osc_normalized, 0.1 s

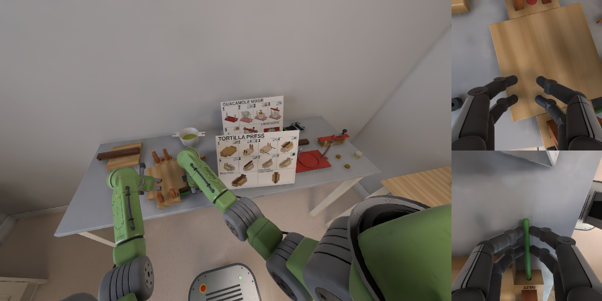R 524 45 28, 0 1 -100, -99 -15 0, 5, tips 18 -11 146, 18 10 146, -18 11 146, -18 -10 146. L 571 262 57, 41 -6 -91, -14 -99 0, 29, tips 18 22 146, 18 -23 146, -18 -23 146, -18 23 146. Base. Camera 110 -17 749, 66 -15 -74, -22 -98 0

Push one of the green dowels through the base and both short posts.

[-0.001, 0.012, -0.002, 0.000, 0.000, 0.000, 1.00, 0.000, 0.000, 0.000, 0.000, 0.000, 0.000, 0.000, 0.000, 0.000, 0.000, 0.000, 0.000, 0.000, 0.000, 0.000, 0.000, 0.000, 0.000, 0.54, 0.000, 0.000, 0.000, 0.000, 0.000, 0.000, 0.000, -0.006, 0.000, 0.000, 0.007, 0.008, 0.000, 0.000, 0.000]
